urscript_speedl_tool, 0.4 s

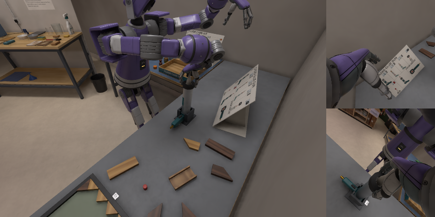R 130 459 710, 0 100 0, -88 0 47, 60, tips 16 9 124, 24 83 125, 6 84 125, -10 43 56. L 379 212 892, 0 100 0, -74 0 68, 96, tips 15 12 123, 21 -106 124, 4 -106 125, -13 -107 122. Base. Camera 1546, -2 67 74, 100 3 0

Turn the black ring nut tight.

speedl(in_tool([0.001, 0.000, 0.002, 0.00, 0.00, -0.06]), a=5) # right
rq_move(86) # right
set_thumb([0.001, -0.054, 0.005]) # right
set_index([0.003, 0.026, 0.003]) # right
set_middle([0.002, 0.030, 0.006]) # right
set_ring([0.000, 0.000, 0.000]) # right
speedl(in_tool([0.000, 0.000, 0.000, 0.00, 0.00, 0.00]), a=5) # left
rq_move(0) # left
set_thumb([0.000, 0.000, 0.000]) # left
set_index([0.000, 0.000, 0.000]) # left
set_middle([0.000, 0.000, 0.000]) # left
set_ring([0.000, 0.000, 0.000]) # left
set_base([0.000, 0.000, 0.000])
